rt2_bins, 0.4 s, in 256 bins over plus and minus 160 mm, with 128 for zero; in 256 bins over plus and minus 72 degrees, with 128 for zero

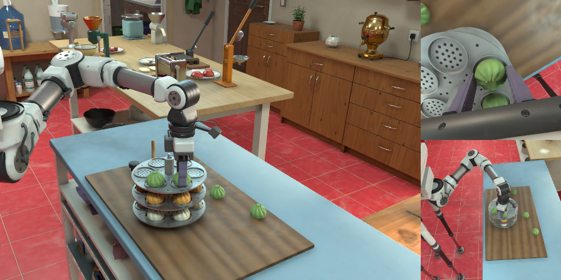R 646 -109 164, -1 0 -100, -50 -86 1, 47. Base. Camera 68 -922 706, 58 71 -40, 78 -62 4

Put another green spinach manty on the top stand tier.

0 128 129 128 128 128 128 116 128 128 128
